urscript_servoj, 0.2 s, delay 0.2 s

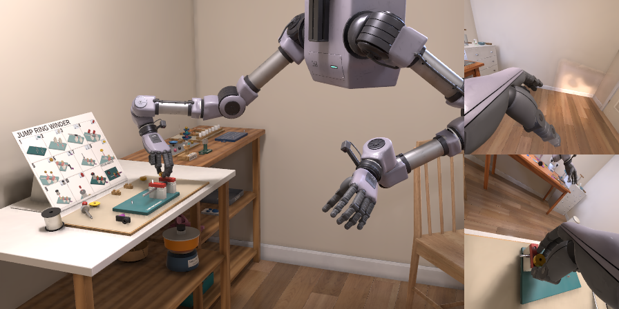R joints 38 22 55 50 -112 -114, 503 -385 96, 1 0 -100, -34 94 -1, 31, tips 15 24 124, 23 70 125, 5 70 125, -11 40 66, -27 38 59. L joints -58 14 126 -68 -41 147, 243 364 164, 72 -6 -69, -24 -95 -17, 96, tips 15 12 123, 26 -105 124, 5 -106 125, -16 -106 122, -40 -102 103. Torso joints 622. Base. Camera 855 1495 619, -30 -92 -24, -95 31 -2
servoj([0.6555, 0.3806, 0.9619, 0.8792, -1.9589, -1.9983]) # right
rq_move(173) # right
set_thumb([0.015, 0.024, 0.124]) # right
set_index([0.023, 0.070, 0.125]) # right
set_middle([0.005, 0.070, 0.125]) # right
set_ring([-0.011, 0.040, 0.066]) # right
set_little([-0.027, 0.038, 0.059]) # right
servoj([-1.0165, 0.2398, 2.1928, -1.1880, -0.7100, 2.5722]) # left
rq_move(0) # left
set_thumb([0.015, 0.012, 0.123]) # left
set_index([0.026, -0.105, 0.124]) # left
set_middle([0.005, -0.106, 0.125]) # left
set_ring([-0.016, -0.106, 0.122]) # left
set_little([-0.040, -0.102, 0.103]) # left
set_torso([0.622])
set_base([0.000, 0.000, 0.0000])

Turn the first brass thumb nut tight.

servoj([0.6518, 0.3804, 0.9703, 0.8932, -1.9626, -1.9683]) # right
rq_move(195) # right
set_thumb([0.015, 0.029, 0.124]) # right
set_index([0.023, 0.065, 0.125]) # right
set_middle([0.005, 0.065, 0.125]) # right
set_ring([-0.012, 0.040, 0.066]) # right
servoj([-1.0172, 0.2406, 2.1932, -1.1876, -0.7102, 2.5724]) # left
set_base([0.000, 0.000, 0.0001])
